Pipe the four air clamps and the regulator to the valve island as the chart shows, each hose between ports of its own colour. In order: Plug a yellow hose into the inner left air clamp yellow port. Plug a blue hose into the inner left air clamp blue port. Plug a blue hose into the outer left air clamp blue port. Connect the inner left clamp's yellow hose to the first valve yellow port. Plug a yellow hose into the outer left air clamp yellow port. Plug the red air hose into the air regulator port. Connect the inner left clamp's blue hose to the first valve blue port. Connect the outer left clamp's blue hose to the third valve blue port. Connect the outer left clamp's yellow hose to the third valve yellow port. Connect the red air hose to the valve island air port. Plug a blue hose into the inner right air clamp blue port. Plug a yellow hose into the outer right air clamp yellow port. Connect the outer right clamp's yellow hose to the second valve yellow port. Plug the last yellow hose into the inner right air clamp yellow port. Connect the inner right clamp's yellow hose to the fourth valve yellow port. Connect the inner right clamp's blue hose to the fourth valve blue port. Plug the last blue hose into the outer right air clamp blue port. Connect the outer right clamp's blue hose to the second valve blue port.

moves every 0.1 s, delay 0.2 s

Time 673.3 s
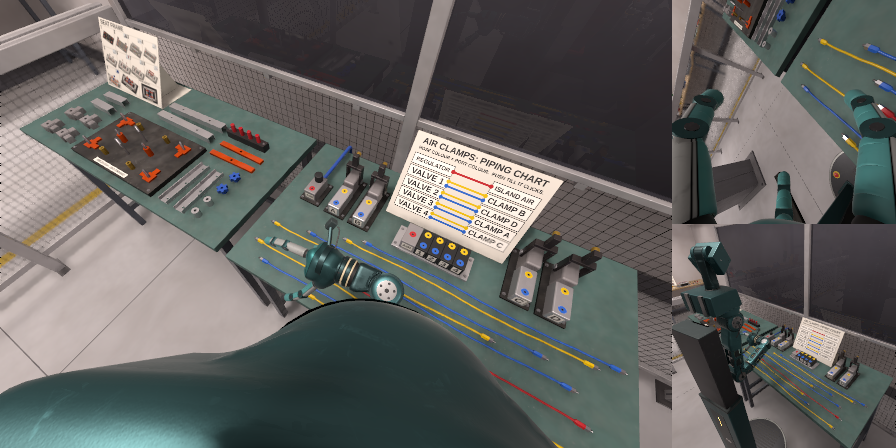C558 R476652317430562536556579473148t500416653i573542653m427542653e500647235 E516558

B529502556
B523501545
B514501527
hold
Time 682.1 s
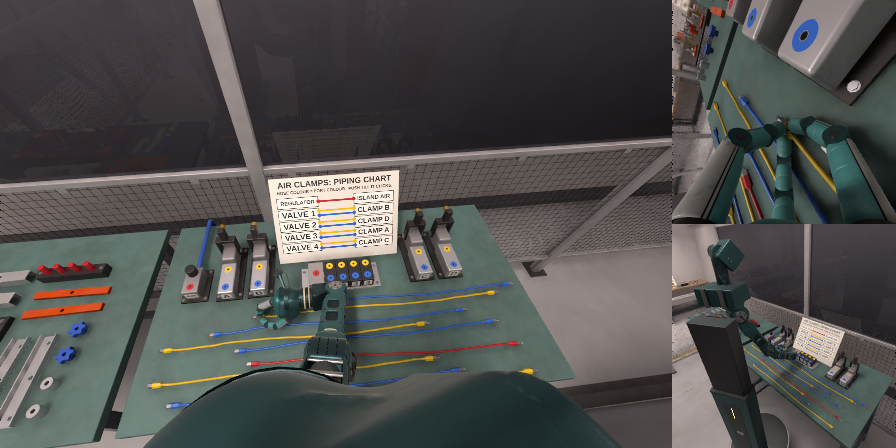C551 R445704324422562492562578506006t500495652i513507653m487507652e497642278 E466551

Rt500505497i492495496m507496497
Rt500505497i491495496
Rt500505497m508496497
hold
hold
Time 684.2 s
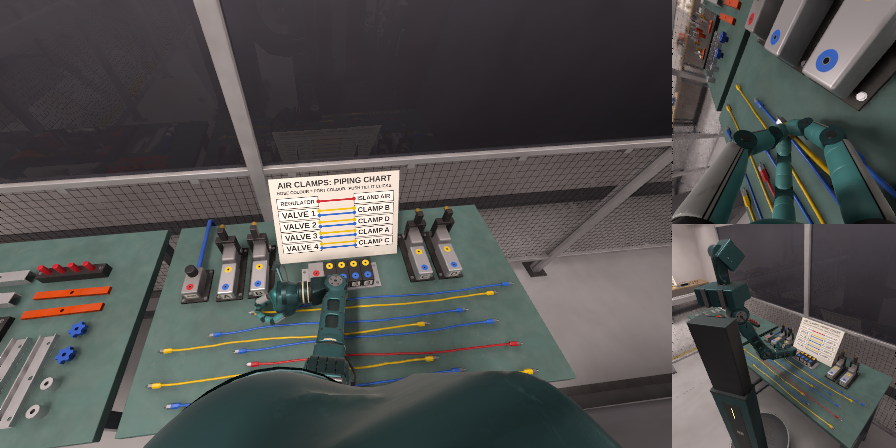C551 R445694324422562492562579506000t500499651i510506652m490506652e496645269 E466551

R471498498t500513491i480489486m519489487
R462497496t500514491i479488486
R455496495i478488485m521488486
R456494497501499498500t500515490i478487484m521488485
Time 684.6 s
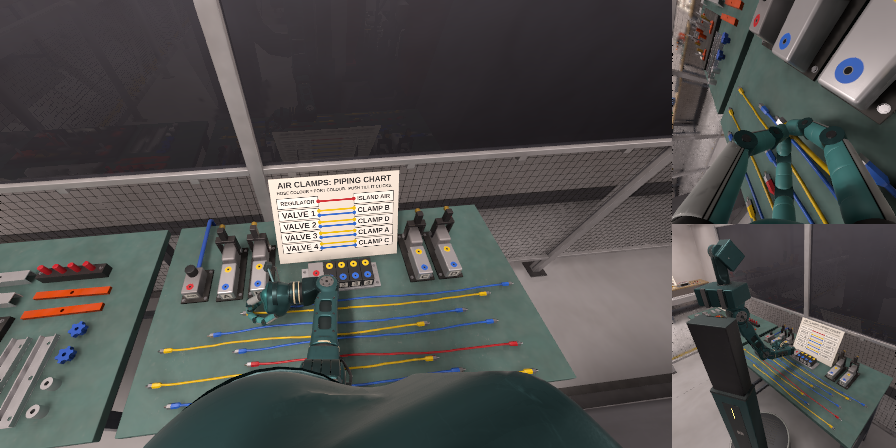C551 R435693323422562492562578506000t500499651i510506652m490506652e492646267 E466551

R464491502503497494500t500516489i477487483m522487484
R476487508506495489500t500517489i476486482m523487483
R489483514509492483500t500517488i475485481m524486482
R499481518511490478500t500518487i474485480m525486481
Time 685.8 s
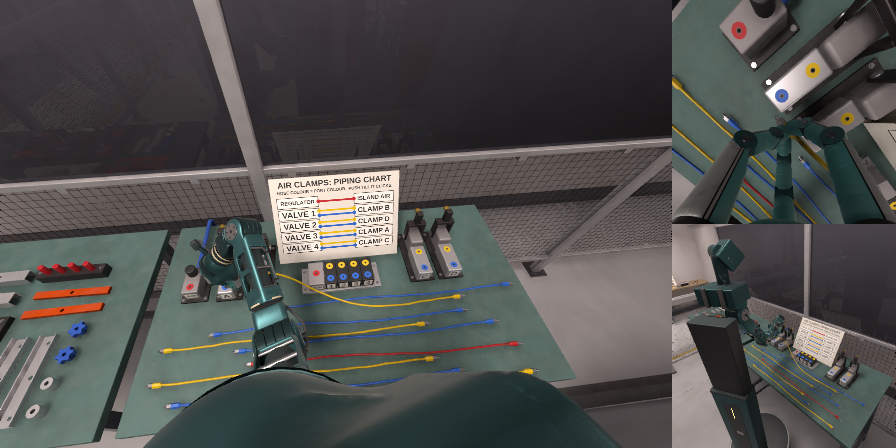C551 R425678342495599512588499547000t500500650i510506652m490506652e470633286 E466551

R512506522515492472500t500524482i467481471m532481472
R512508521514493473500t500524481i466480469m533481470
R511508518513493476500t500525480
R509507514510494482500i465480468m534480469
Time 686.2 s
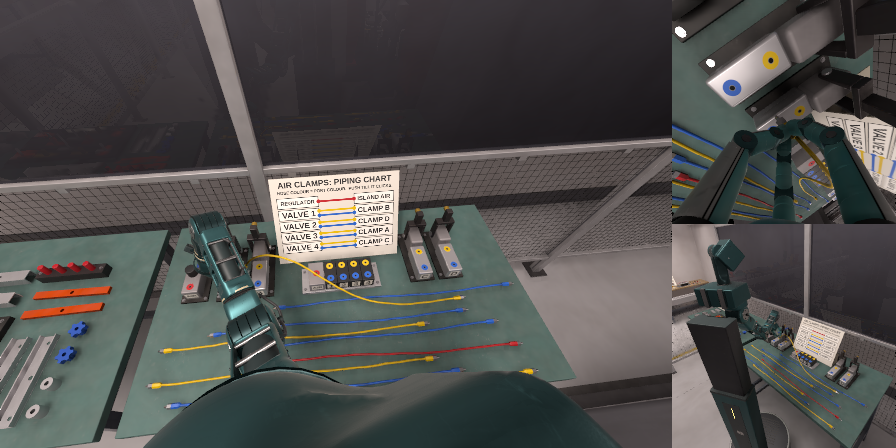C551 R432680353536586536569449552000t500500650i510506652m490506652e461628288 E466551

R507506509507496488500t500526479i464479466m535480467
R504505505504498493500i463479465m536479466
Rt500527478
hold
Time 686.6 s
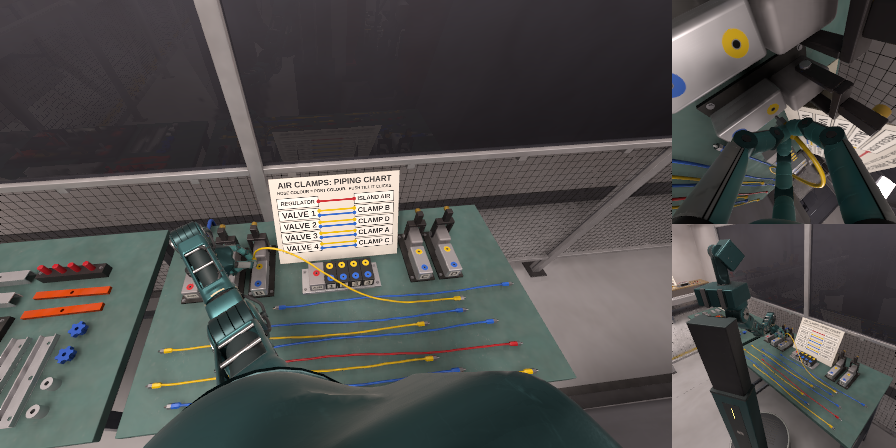C551 R435682358549573547554432549000t500501650i510506652m490506652e457626287 E466551

R500500500500500500500
hold
hold
hold
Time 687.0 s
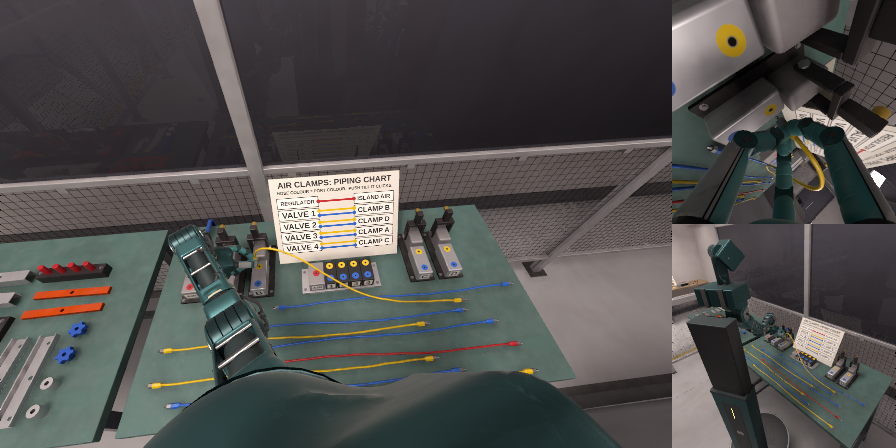C551 R435682358550572548553431549000t500501650i510506652m490506652e456625287 E466551

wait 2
R501502500501500498500
R501505500502499497500
R500507500502499496500
R500509499501499496500
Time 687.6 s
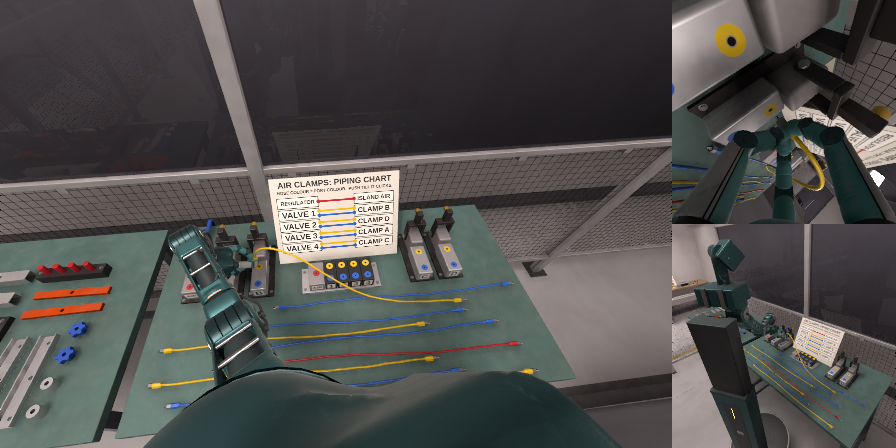C551 R436683358551570549551429548000t500501650i510506652m490506652e456625287 E466551

R499508500501499497500
R500509499
R500508500
R500507500
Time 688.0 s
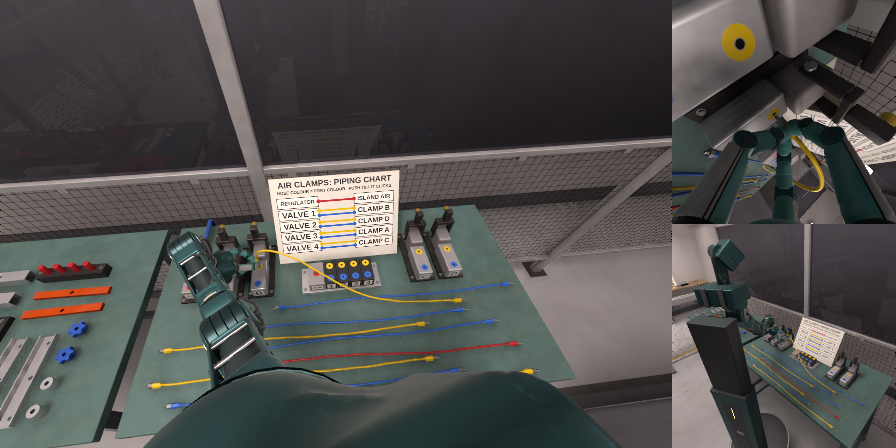C551 R436686358554567551547426548000t500501650i510506652m490506652e454624287 E466551

R501507500
R501507500
R501507501t500526479
hold
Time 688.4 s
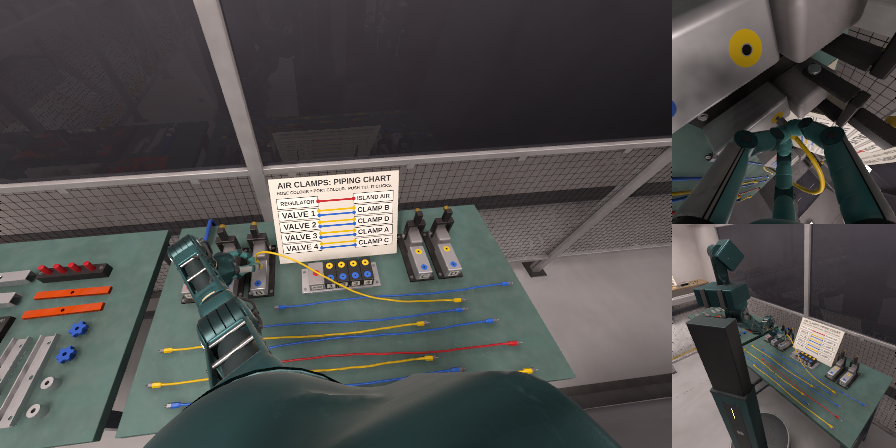C551 R435688359554567551547426547000t500501650i510506652m490506652e454624288 E466551

hold
hold
hold
hold
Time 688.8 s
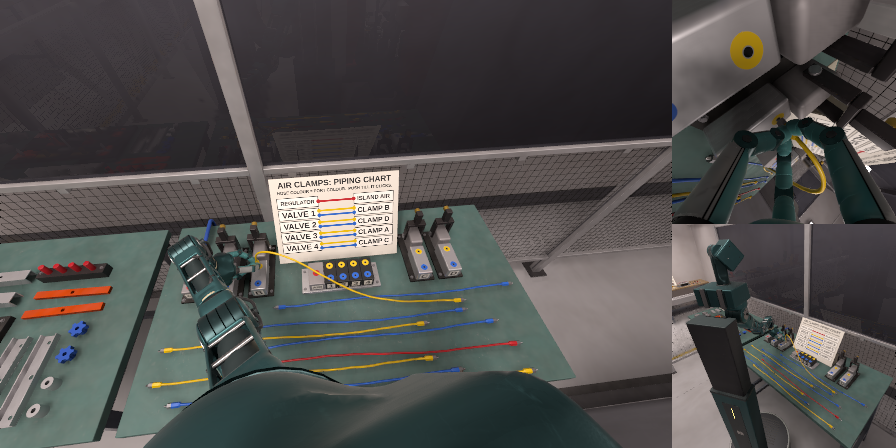C551 R435688359554567551547426547000t500502649i510506652m490506652e453623288 E466551

hold
R501503500t500522482i466480469m533481470
R501501500499500501500t500506493i480489485m519489485
R501500501498500502500t500486501i500500497m500500497
R502499502496500504500t500480503i507504501m493504501
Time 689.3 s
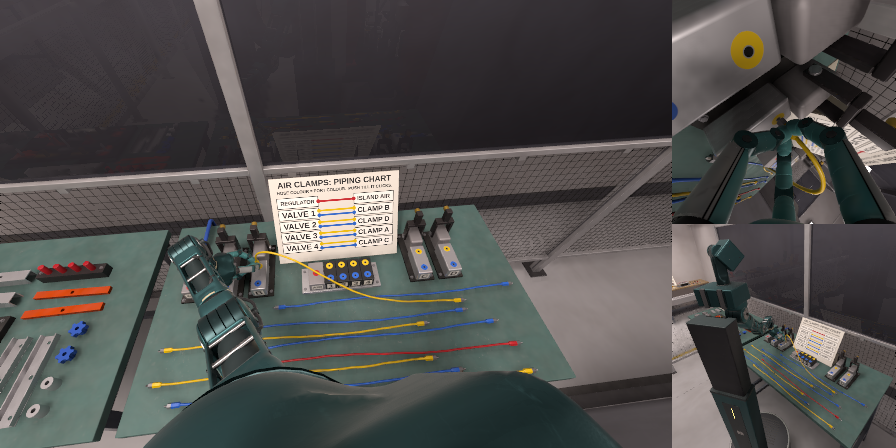C551 R435688359554567551548426547000t500501649i510506652m490506652e454624288 E466551

R503498502493501507500t500482504i509505502m492505502
R503497503492501509500i509505502m492505502
R504496504491500510500i504502501m496502501
R504496505491500510500i501500500m499500500
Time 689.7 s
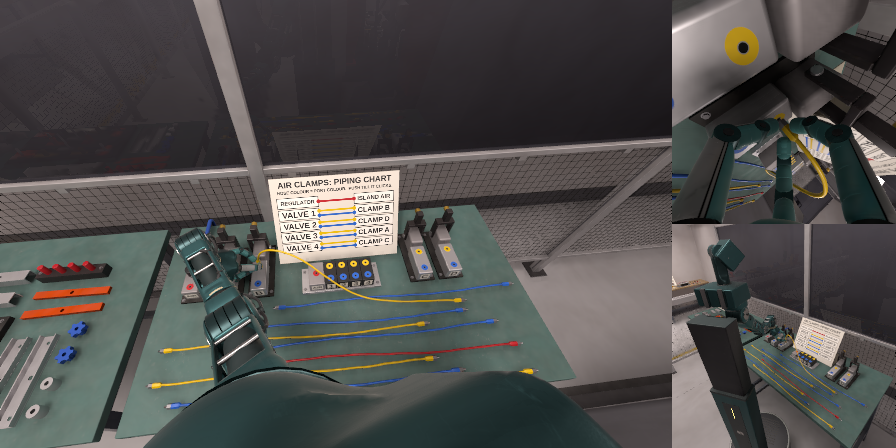C551 R436687359546577543556437554024t500481653i518510653m482510652e457624290 E466551

R504496505491501510500i499499500m501499500
R504497503491501510500
R504498502492500508500
R503498502495500505500
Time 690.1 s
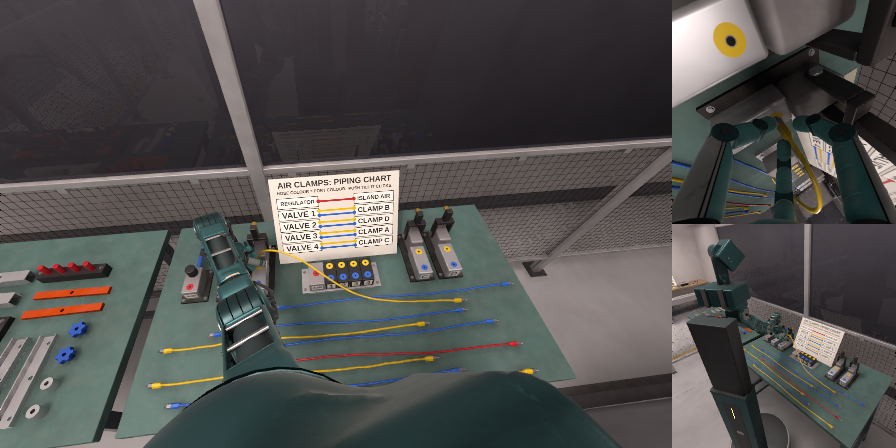C551 R438686360534589532564454561024t500480653i518510653m482510652e462622295 E466551

hold
hold
hold
hold
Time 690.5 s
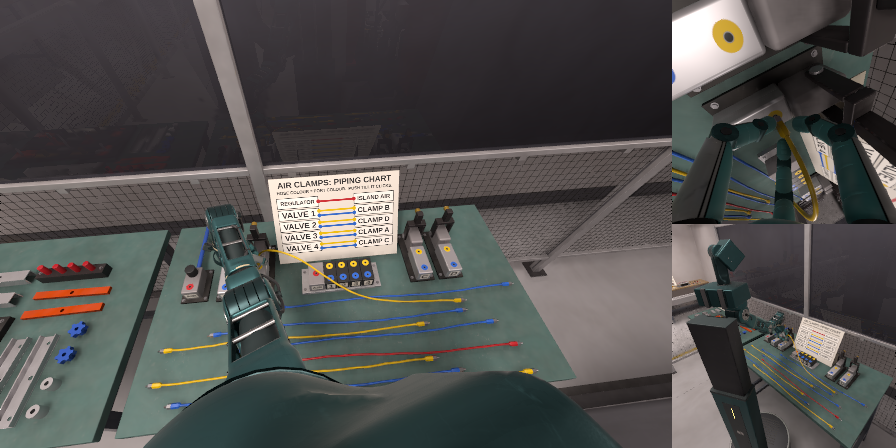C551 R438686361531590529566457562024t500480653i517510653m483510652e463621297 E466551

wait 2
R500501501t500506500i495497500m504498500
R501501501
Rt500506500m504497500
Rt500506500i495497500m505497500
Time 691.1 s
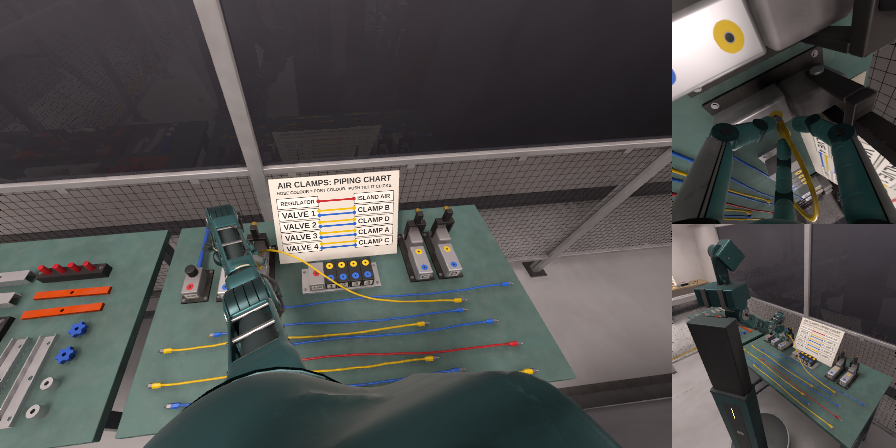C551 R438686361531590529566457562017t500484653i515508653m485509653e463620297 E466551

Rt500501500i495497500
Rt500500499i495497500m500500499
R500502500t500508496i492496495m509495495
R499505500t500522488i478487483m524486483
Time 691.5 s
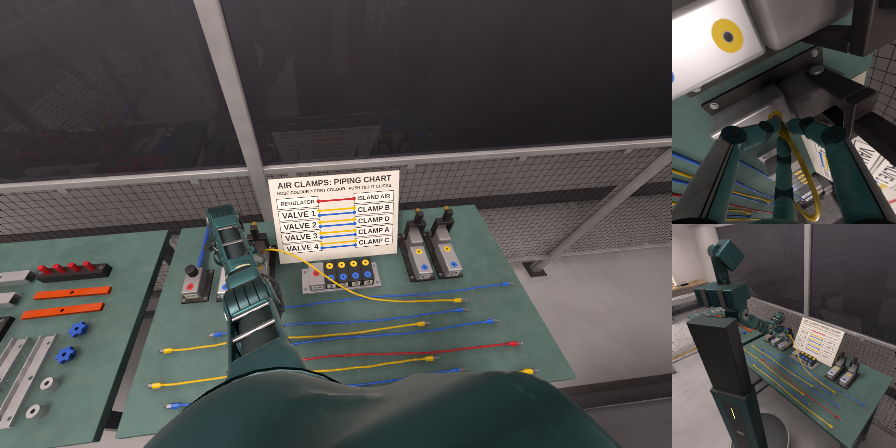C551 R438686361531590529566457562012t500486653i511506654m487508654e463621297 E466551

R499508500t500527484i472484476m531482477
R500511500t500527483i469482474m533481474
R502513501t500529481i467481470m535480470
R502514502499500500500t500531479i464479466m537478466
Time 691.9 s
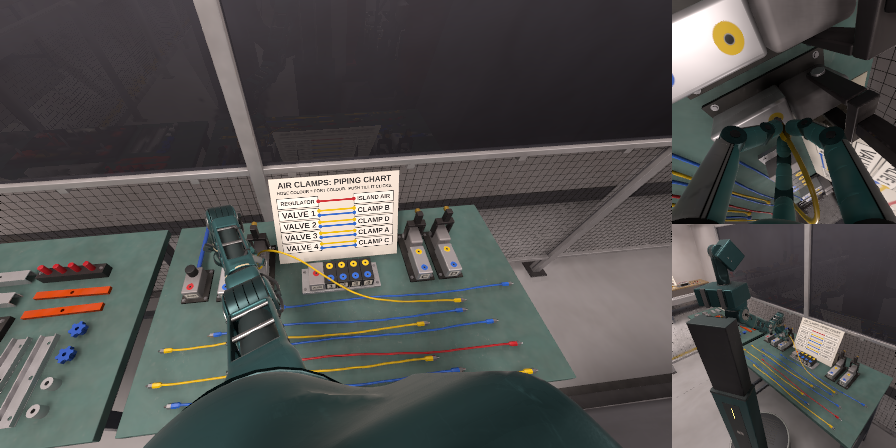C551 R438687361531590530566457562007t500490651i509505652m488507652e462620298 E466551

R503514502t500531478
hold
hold
hold
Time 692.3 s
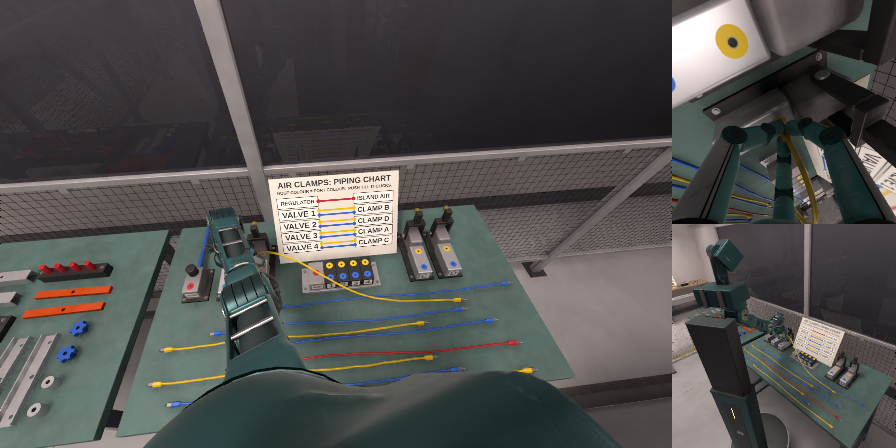C551 R437689362531591529566458562006t500491651i509505651m489507651e462619299 E466551

R503508502
R503506502
R503504502
R503501502
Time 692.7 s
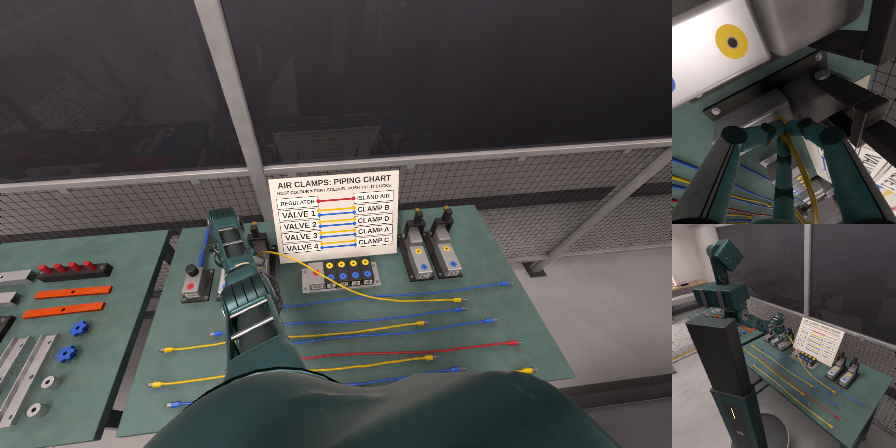C551 R437689362531591529566458562006t500491651i509505651m489507651e462619299 E466551

R502499501
R501498501
hold
hold
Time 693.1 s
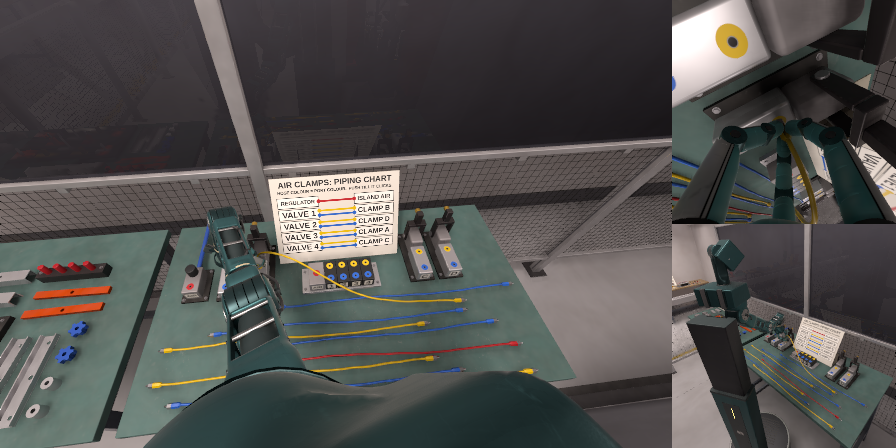C551 R438688361531591529566458563006t500490651i509505652m489507651e463620297 E466551

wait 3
Rt500517490i479488485m521488486
Rt500501500i499500500m501500500
R501496501t500499500i501500500m499500500
R501492500t500499500i501501500m499501500
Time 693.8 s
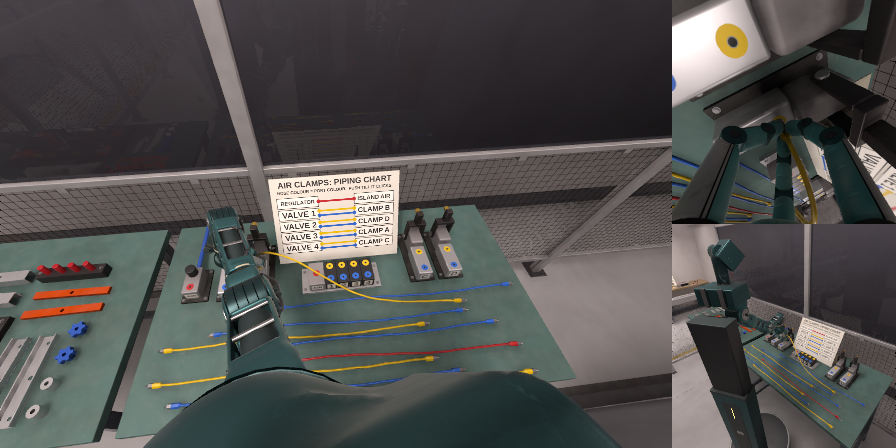C551 R438688361531591529566458563007t500489652i510506652m488507652e463620297 E466551

R499485499t500499499i501501499m499501499
R496479497t500499498i501501499m498501499
R494473493t500493499i507504500m495503500
R491468491501501501500t500493500
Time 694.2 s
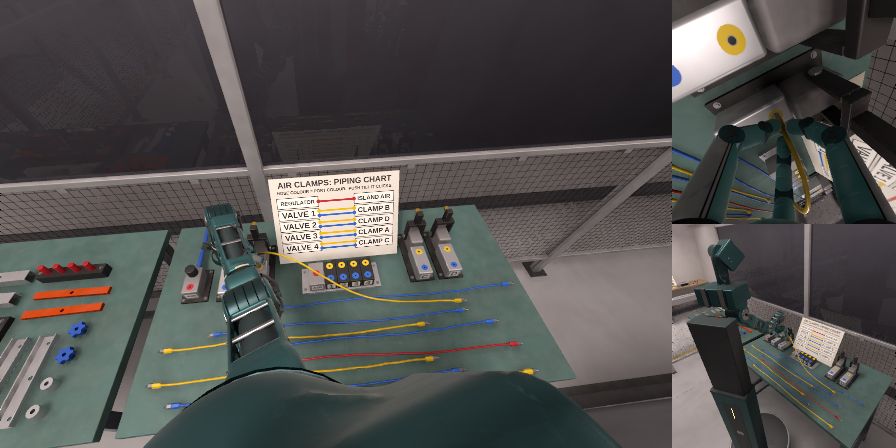C551 R437681360531591529566458562013t500486651i512507652m485509652e462621296 E466551

R488464489504502503500t500494501m496502501
R487463487507502506500m498501501
R487465485509504509500
R487467485511505512500
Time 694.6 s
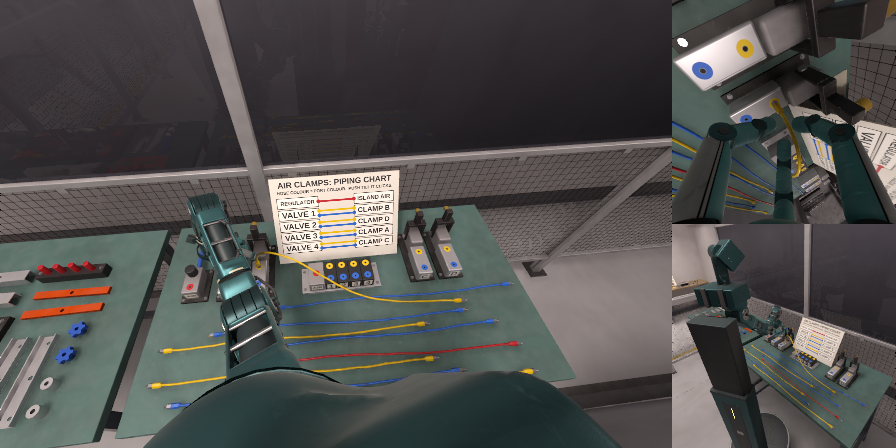C551 R432667356527590534569458559025t500480652i518510652m482511652e462625292 E466551

R490474487510504510500
R493484492507503507500
R496493497
hold
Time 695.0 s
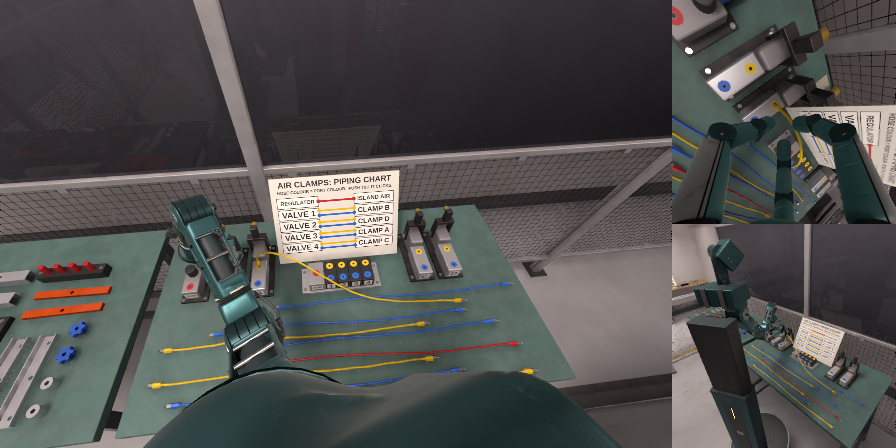C551 R427656351516588546579461548025t500480652i518510652m481511653e463631286 E466551

hold
hold
R500499500501500500500
hold
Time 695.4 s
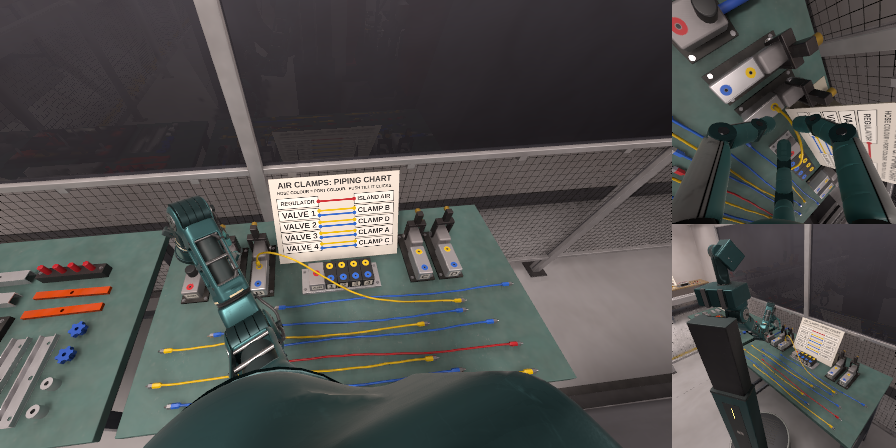C551 R427656351516588546579461548025t500480652i518510652m481511653e464631285 E466551

R502501498499500502500
R504503496498501505500
R509506492496503509500
R515509486493505515500
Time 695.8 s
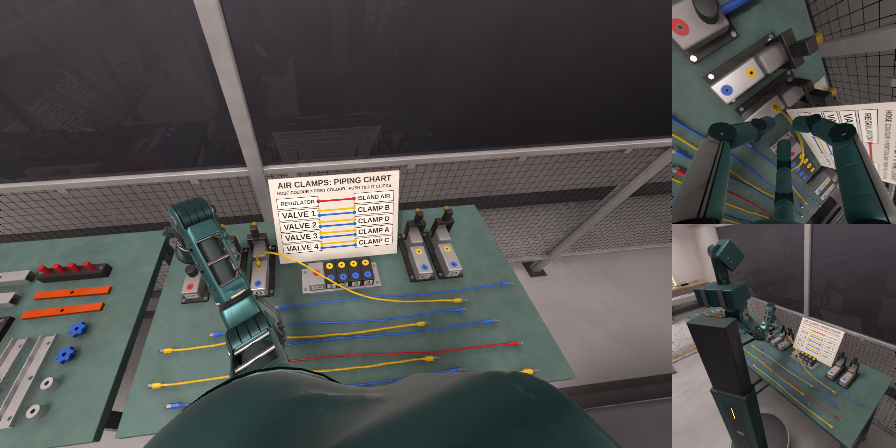C551 R428656349512589544581466548025t500480652i518510652m481511653e465632284 E466551

R522511481490506520500
R527512478488507524500
R531513478486508526500
R534514480485508526500
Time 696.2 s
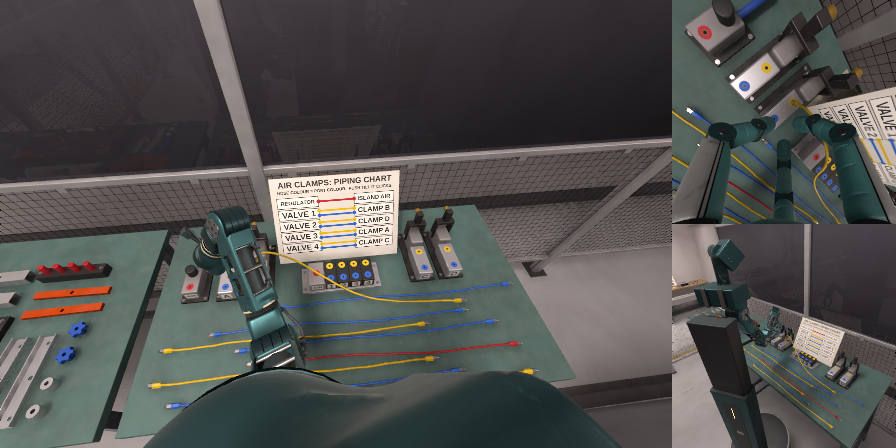C551 R436661342490594532590494543025t500479652i518510652m481511653e478639278 E466551

R536514482484507526500
R538515485483507526500
R538515487483507525500
R539515488484507525500
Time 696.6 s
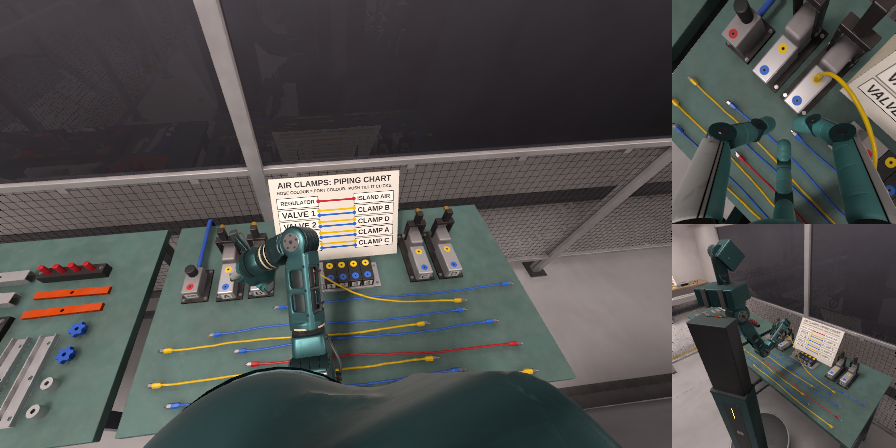C551 R450666333456589514588539529025t500479652i518510652m481511653e493645269 E466551

R536514489485507523500
R532513490486506520500
R524510492489505516500
R516507495493503511500
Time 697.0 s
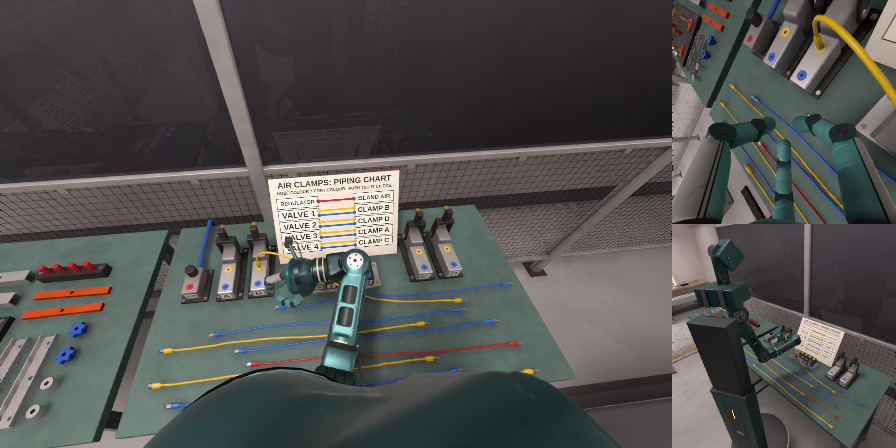C551 R465672328428570502570571508025t500479652i518510652m481511653e501646265 E466551

R509504497496502505500
hold
R500500499500500500500
hold
